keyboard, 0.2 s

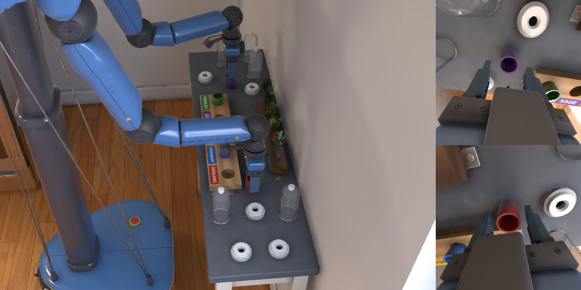R 110 1258 1108, 0 100 0, 9 0 -100, 58. L 52 1217 1620, 0 100 0, 9 0 -100, 58. Base. Camera 2147, 0 71 71, 100 0 0

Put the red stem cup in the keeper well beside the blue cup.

R> x23
